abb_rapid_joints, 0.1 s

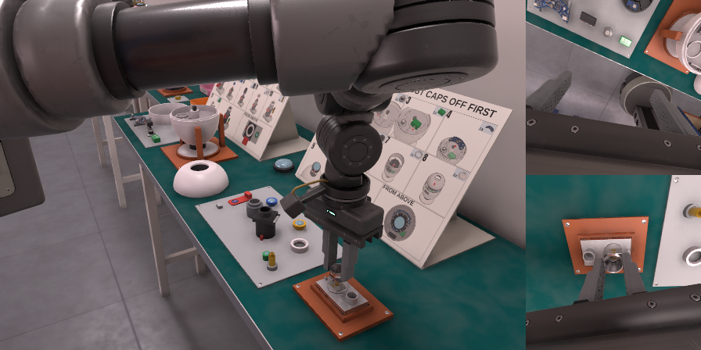R joints 102 47 -124 110 -64 0 -30, 473 -357 884, -1 0 -100, 1 100 0, 24. L joints -51 132 41 88 -72 25 123, 529 482 1053, 0 0 -100, 0 -100 0, 110. Torso joints 746. Camera 47 -710 1315, 56 70 -45, 77 -63 -2
T_ROB_R: MoveAbsJ [102.5,47.3,-124.3,109.6,-63.8,0.1,-29.9], vmax, fine, tool0;
T_ROB_R: g_MoveTo 24.5;
T_ROB_L: MoveAbsJ [-51.2,132.2,40.8,88.3,-72.5,25.4,123.4], vmax, fine, tool0;
T_ROB_L: g_MoveTo 110.0;
Set_torso [745.7];

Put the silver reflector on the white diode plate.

T_ROB_R: MoveAbsJ [102.0,47.1,-124.3,109.3,-63.5,-0.1,-29.8], vmax, fine, tool0;
T_ROB_R: g_MoveTo 0.0;
T_ROB_L: MoveAbsJ [-51.2,132.2,40.8,88.2,-72.4,25.5,123.4], vmax, fine, tool0;
